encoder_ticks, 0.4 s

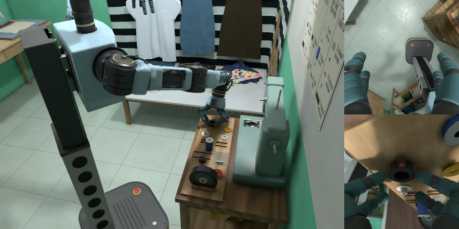R joints 71 2 -107 36 97 -93 97, 475 -133 28, -43 -22 -88, 47 -88 -1, 42, tips 19 -29 113, 19 29 114, -19 29 114, -19 -29 114. L joints 159 59 -127 105 127 -107 130, 382 294 474, 0 0 -100, 0 -100 0, 112, tips 19 66 131, 19 -66 131, -19 -66 131, -19 66 131. Torso joints 721. Base. Camera -116 -927 819, 36 72 -59, 87 -48 -5
2857,2076,830,2454,3151,991,3148,42,19,-29,113,19,29,114,-19,29,114,-19,-29,114,3852,2720,608,3239,3487,834,3528,112,19,66,131,19,-66,131,-19,-66,131,-19,66,131,721,0,0,2048

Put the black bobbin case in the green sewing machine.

2857,2076,830,2454,3151,992,3148,18,19,-15,109,19,17,109,-19,17,109,-19,-17,109,3851,2720,608,3239,3487,834,3528,112,19,66,131,19,-66,131,-19,-66,131,-19,66,131,721,0,0,2048
